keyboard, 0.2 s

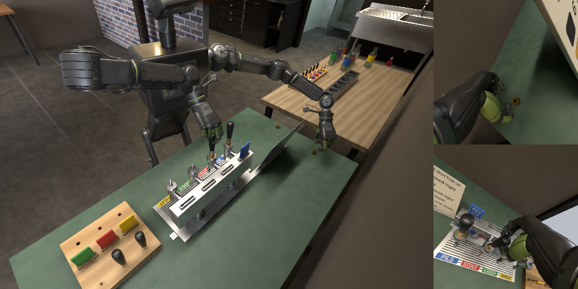R -2 523 595, 1 100 1, 66 0 -75, 20, tips 14 32 124, 24 67 125, 6 67 126, -10 40 63, -21 39 58. L 532 740 781, -1 100 -1, -7 1 100, 19, tips 17 -24 107, 17 -70 108, 6 -44 74, -10 -40 66, -21 -39 60. Base. Camera 1590, 2 69 73, 100 -3 0

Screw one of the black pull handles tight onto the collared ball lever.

R> d1 e16 j1 x16 thumb 0 5 -2 index -1 -3 0 middle -1 -3 -1 ring 0 0 -3 little 0 1 -1
